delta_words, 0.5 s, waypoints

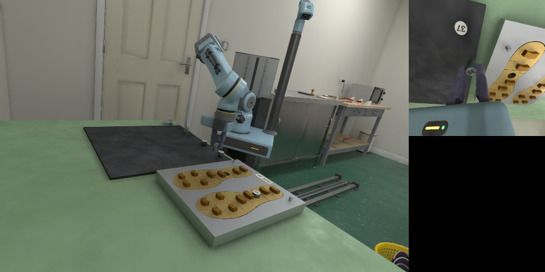R 96 260 736, 1 100 0, 84 -1 -54, 18. Camera 336, 5 31 95, 99 -17 0

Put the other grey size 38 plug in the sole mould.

R right 23 down 7 near 99 cw 31 close 18
